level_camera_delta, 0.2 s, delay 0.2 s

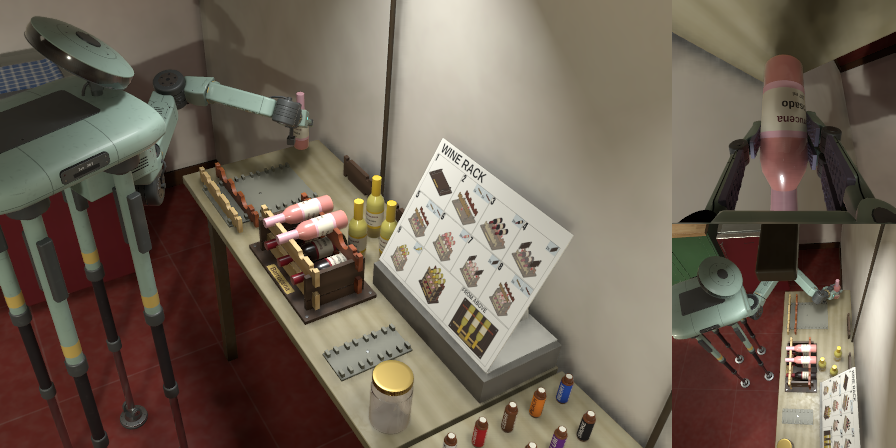R -101 1101 2007, 14 58 81, -98 -1 18, 49. Base. Camera 1238, 1 60 80, 100 -1 0

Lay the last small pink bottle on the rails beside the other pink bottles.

R499492492499498497489
